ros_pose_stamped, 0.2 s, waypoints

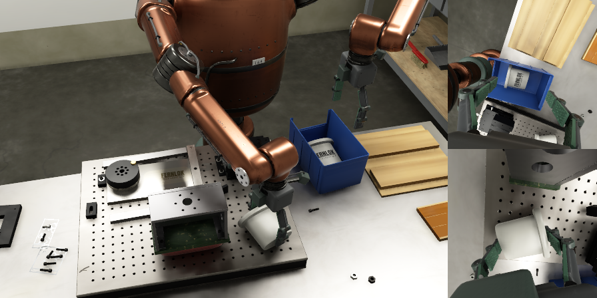R 698 -46 32, -7 -3 -100, -92 -38 7, 101. L 452 258 178, -5 -1 -100, 99 12 -5, 119. Camera 1491 -318 1061, -73 15 -67, 21 98 -1
right_pose: {position: {x: 0.6985, y: -0.0457, z: 0.0323}, orientation: {x: 0.829, y: -0.558, z: -0.020, w: 0.030}}
right_gripper: {position: 0.1010}
left_pose: {position: {x: 0.4517, y: 0.2578, z: 0.1780}, orientation: {x: -0.663, y: -0.748, z: 0.020, w: 0.018}}
left_gripper: {position: 0.1191}

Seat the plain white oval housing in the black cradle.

right_pose: {position: {x: 0.6987, y: -0.0456, z: 0.0321}, orientation: {x: 0.829, y: -0.558, z: -0.020, w: 0.029}}
right_gripper: {position: 0.0856}
left_pose: {position: {x: 0.4518, y: 0.2834, z: 0.2070}, orientation: {x: -0.663, y: -0.749, z: -0.001, w: 0.003}}
